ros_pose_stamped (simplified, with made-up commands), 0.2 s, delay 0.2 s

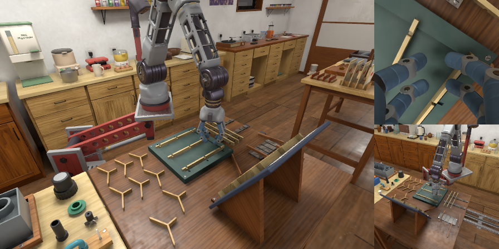R 529 -410 869, 0 0 -100, 90 -43 0, 20, tips 19 -18 146, 18 18 147, -18 19 146, -18 -18 146. Base. Camera 356 -1079 1335, 10 86 -50, 99 -13 -2
pose: {position: {x: 0.5294, y: -0.4101, z: 0.8686}, orientation: {x: -0.846, y: -0.533, z: -0.001, w: 0.002}}
gripper: {position: 0.0200}
thumb: {thumb_x: 0.0187, thumb_y: -0.0183, thumb_z: 0.1462}
index: {index_x: 0.0184, index_y: 0.0176, index_z: 0.1465}
middle: {middle_x: -0.0184, middle_y: 0.0186, middle_z: 0.1463}
ring: {ring_x: -0.0184, ring_y: -0.0180, ring_z: 0.1464}
base: {forward: 0.0000, left: 0.0000, turn_left: 0.000}

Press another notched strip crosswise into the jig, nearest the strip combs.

pose: {position: {x: 0.5948, y: -0.3202, z: 0.8685}, orientation: {x: -0.639, y: -0.770, z: -0.003, w: 0.004}}
thumb: {thumb_x: 0.0187, thumb_y: -0.0190, thumb_z: 0.1461}
index: {index_x: 0.0184, index_y: 0.0175, index_z: 0.1467}
middle: {middle_x: -0.0184, middle_y: 0.0186, middle_z: 0.1464}
ring: {ring_x: -0.0184, ring_y: -0.0179, ring_z: 0.1465}
